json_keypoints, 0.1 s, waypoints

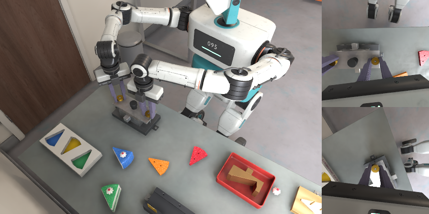R 527 -190 86, -1 0 -100, -92 40 1, 28. L 499 -31 87, 0 0 -100, -30 95 0, 29. Camera 833 434 832, -41 -47 -78, -72 70 -5
{"right": {"points": [527.3, -189.9, 206.1, 548.8, -199.5, 85.9, 504.5, -180.4, 86.2]}, "left": {"points": [498.6, -30.8, 207.2, 491.4, -8.2, 87.1, 506.1, -54.5, 87.3]}}

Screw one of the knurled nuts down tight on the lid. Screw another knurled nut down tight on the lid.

{"right": {"points": [527.9, -189.8, 206.2, 536.1, -195.2, 86.2, 519.2, -184.5, 86.2]}, "left": {"points": [498.1, -30.7, 206.3, 497.0, -20.9, 86.3, 499.6, -40.7, 86.3]}}
